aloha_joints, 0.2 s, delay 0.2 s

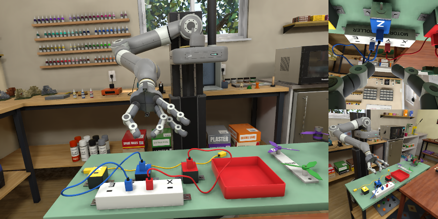R joints 102 101 66 121 36 -42 156, 594 -273 151, 78 -8 -62, 8 100 -3, 28, tips 0 -27 176, 30 120 161, 0 25 178, -30 123 158. Torso joints 916. Base. Camera 1178 -261 354, -97 8 -23, 10 99 -6
[1.776, 1.765, 1.151, 2.117, 0.623, -0.736, 2.714, 0.19, 0.000, -0.027, 0.176, 0.030, 0.120, 0.161, 0.000, 0.025, 0.178, -0.030, 0.123, 0.158, 0.916, 0.000, 0.000, 0.000]

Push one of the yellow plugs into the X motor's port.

[1.699, 1.431, 1.027, 2.140, 0.584, -0.310, 2.322, 0.19, 0.000, -0.027, 0.175, 0.030, 0.124, 0.157, 0.000, 0.025, 0.178, -0.030, 0.124, 0.157, 0.916, 0.000, 0.000, 0.000]
